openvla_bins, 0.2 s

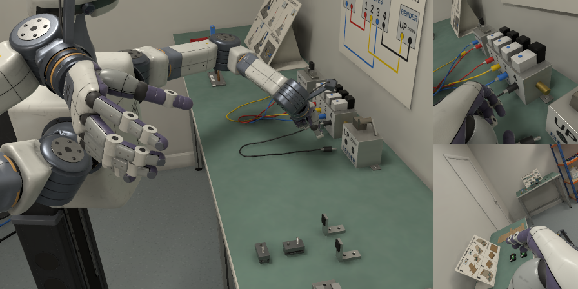R -50 -24 508, 94 33 -2, -17 44 -88, 96, tips 15 -12 123, 21 106 124, 4 106 125, -13 107 122, -28 104 102. L 300 -34 1374, 48 76 44, -3 51 -86, 12, tips 18 -28 107, 17 -66 108, 7 -43 74, -10 -40 65, -21 -39 59. Base. Camera 734, -7 -86 -50

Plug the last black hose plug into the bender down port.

128 128 128 128 128 128 255 128 128 128 128 128 128 128 128 128 128 128 128 128 128 128 124 141 118 128 134 130 31 128 128 128 128 128 128 128 128 128 128 128 129 128 128 128 128 128 128
